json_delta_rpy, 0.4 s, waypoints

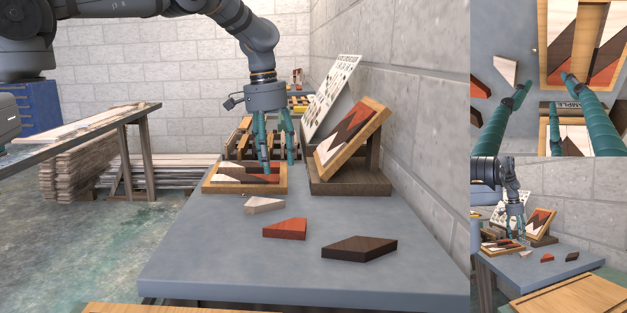R 670 229 74, 9 -4 -100, -37 93 -7, 73. Base. Camera 385 -559 338, 22 93 -28, 97 -25 -4

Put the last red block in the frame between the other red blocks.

{"arm": {"position": {"x": -4.5, "y": -41.4, "z": 0.5}, "rotation": {"roll": -9.4, "pitch": 0.3, "yaw": 39.7}, "grip": 0.63}, "base": {"forward": 0.0, "left": 0.1, "turn_left": 0.0}}
